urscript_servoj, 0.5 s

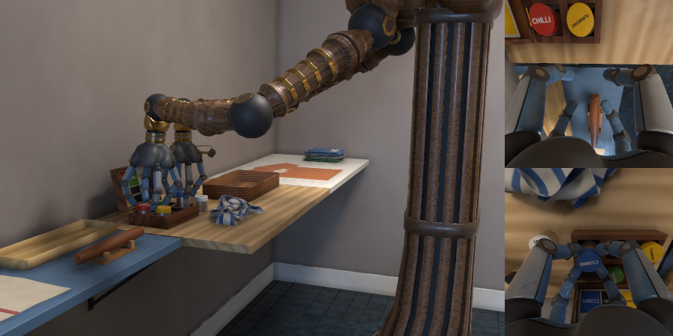R joints 3 59 -74 64 55 -89 13, 730 106 86, 0 0 -100, 72 69 0, 43, tips 0 -31 178, 30 0 178, 0 32 178, -32 0 178. L joints 60 59 -89 94 56 -87 77, 712 361 111, 12 0 -99, -72 -69 -9, 79, tips 0 50 179, 49 0 179, 0 -49 179, -49 0 178. Torso joints 465. Base. Camera -209 1913 494, 35 -92 -16, -93 -36 1
servoj([0.0523, 1.0247, -1.2870, 1.1183, 0.9595, -1.5578, 0.2257]) # right
rq_move(199) # right
set_thumb([0.000, -0.031, 0.178]) # right
set_index([0.030, 0.000, 0.178]) # right
set_middle([0.000, 0.032, 0.178]) # right
set_ring([-0.032, 0.000, 0.178]) # right
servoj([1.0541, 1.0357, -1.5573, 1.6490, 0.9697, -1.5156, 1.3425]) # left
rq_move(151) # left
set_thumb([0.000, 0.050, 0.179]) # left
set_index([0.049, 0.000, 0.179]) # left
set_middle([0.000, -0.049, 0.179]) # left
set_ring([-0.049, 0.000, 0.178]) # left
set_torso([0.465])
set_base([0.000, 0.000, 0.0000])

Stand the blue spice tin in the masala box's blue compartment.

servoj([0.0360, 1.0034, -1.2884, 1.0721, 0.9412, -1.5184, 0.2060]) # right
rq_move(219) # right
set_thumb([0.000, -0.026, 0.175]) # right
set_index([0.021, 0.000, 0.173]) # right
set_middle([0.000, 0.023, 0.175]) # right
set_ring([-0.022, 0.000, 0.173]) # right
set_thumb([0.000, 0.049, 0.179]) # left
set_middle([0.000, -0.049, 0.178]) # left
set_ring([-0.050, 0.000, 0.178]) # left
set_base([0.000, 0.000, -0.0001])
